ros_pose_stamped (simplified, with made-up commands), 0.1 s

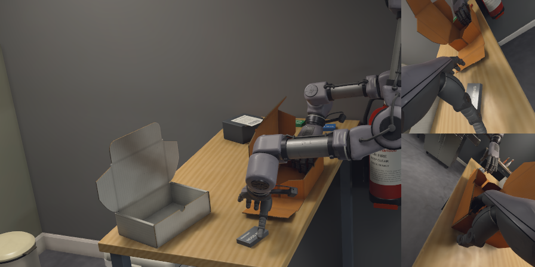R 385 -118 866, 2 4 -100, 12 99 4, 60, tips 15 9 124, 24 84 125, 5 85 125, -14 84 122, -36 85 109. L 409 322 889, 16 6 -98, -34 94 0, 96, tips 15 31 111, 28 -127 110, 5 -124 113, -18 -124 110, -43 -118 90. Base. Camera -124 1624 1665, 44 -83 -34, -90 -43 -11
right_pose: {position: {x: 0.3846, y: -0.1179, z: 0.8656}, orientation: {x: 0.059, y: 0.998, z: 0.021, w: 0.007}}
right_gripper: {position: 0.0603}
right_thumb: {thumb_x: 0.0150, thumb_y: 0.0092, thumb_z: 0.1240}
right_index: {index_x: 0.0239, index_y: 0.0842, index_z: 0.1253}
right_middle: {middle_x: 0.0050, middle_y: 0.0848, middle_z: 0.1252}
right_ring: {ring_x: -0.0141, ring_y: 0.0842, ring_z: 0.1220}
right_little: {little_x: -0.0360, little_y: 0.0847, little_z: 0.1094}
left_pose: {position: {x: 0.4091, y: 0.3220, z: 0.8890}, orientation: {x: -0.174, y: 0.981, z: 0.016, w: 0.086}}
left_gripper: {position: 0.0960}
left_thumb: {thumb_x: 0.0149, thumb_y: 0.0305, thumb_z: 0.1113}
left_index: {index_x: 0.0284, index_y: -0.1273, index_z: 0.1099}
left_middle: {middle_x: 0.0050, middle_y: -0.1244, middle_z: 0.1134}
left_ring: {ring_x: -0.0180, ring_y: -0.1239, ring_z: 0.1101}
left_little: {little_x: -0.0433, little_y: -0.1180, little_z: 0.0904}
base: {forward: 0.0000, left: 0.0000, turn_left: 0.000}

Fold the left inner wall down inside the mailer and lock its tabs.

right_pose: {position: {x: 0.3798, y: -0.1172, z: 0.8525}, orientation: {x: 0.060, y: 0.998, z: 0.008, w: 0.000}}
right_gripper: {position: 0.0615}
right_thumb: {thumb_x: 0.0150, thumb_y: 0.0116, thumb_z: 0.1239}
right_index: {index_x: 0.0240, index_y: 0.0831, index_z: 0.1253}
right_middle: {middle_x: 0.0050, middle_y: 0.0947, middle_z: 0.1283}
right_ring: {ring_x: -0.0138, ring_y: 0.0843, ring_z: 0.1220}
right_little: {little_x: -0.0362, little_y: 0.0848, little_z: 0.1094}
left_pose: {position: {x: 0.4084, y: 0.3261, z: 0.8860}, orientation: {x: -0.174, y: 0.981, z: 0.017, w: 0.087}}
left_thumb: {thumb_x: 0.0150, thumb_y: 0.0308, thumb_z: 0.1111}
left_index: {index_x: 0.0284, index_y: -0.1242, index_z: 0.1119}
left_middle: {middle_x: 0.0050, middle_y: -0.1250, middle_z: 0.1130}
left_ring: {ring_x: -0.0176, ring_y: -0.1239, ring_z: 0.1101}
left_little: {little_x: -0.0432, little_y: -0.1186, little_z: 0.0899}
base: {forward: 0.0002, left: 0.0000, turn_left: 0.000}
